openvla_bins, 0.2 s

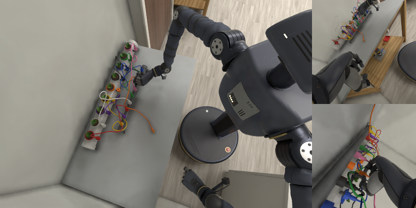R -147 -169 1128, -93 -21 31, -30 91 -30, 1, tips 18 35 105, 19 56 107, 6 45 63, -10 43 56, -22 42 51. L 180 374 886, 5 33 94, 67 69 -27, 11, tips 17 -28 107, 18 -65 108, 6 -43 74, -10 -40 66, -21 -39 60. Base. Camera 1106, -5 -33 -94

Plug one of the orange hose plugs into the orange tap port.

127 131 130 128 128 128 0 128 128 128 128 128 128 128 128 128 128 128 128 128 128 128 128 128 128 128 128 128 30 128 128 128 128 128 128 128 128 128 128 128 128 128 128 128 128 128 128
